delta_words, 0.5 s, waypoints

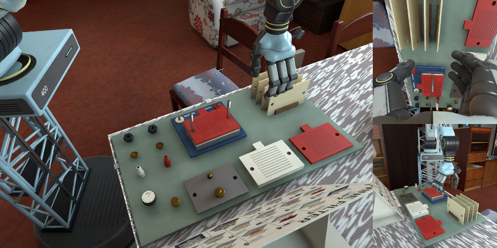R 210 532 665, -1 100 -1, 39 0 -92, 89, tips 0 -62 176, 30 47 178, 0 50 179, -30 48 178. Base. Camera 709, -7 73 68, 100 9 0

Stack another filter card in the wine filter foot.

R right 93 up 2 away 31 tipright 1 close 38t500519500i500478500m500478500r500478500 B500500500
